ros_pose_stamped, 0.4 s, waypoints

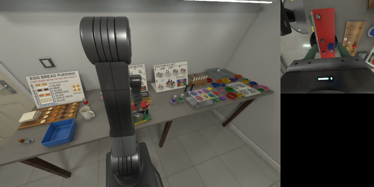R 402 -128 142, 0 1 -100, 99 11 0, 70. Base. Camera -87 -23 685, 74 -20 -65, -27 -96 0
pose: {position: {x: 0.4023, y: -0.1278, z: 0.1419}, orientation: {x: -0.668, y: -0.744, z: -0.003, w: 0.003}}
gripper: {position: 0.0700}
base: {forward: 0.0000, left: 0.0000, turn_left: 0.000}

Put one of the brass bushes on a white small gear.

pose: {position: {x: 0.4117, y: -0.1331, z: 0.1905}, orientation: {x: -0.680, y: -0.733, z: -0.003, w: 0.002}}
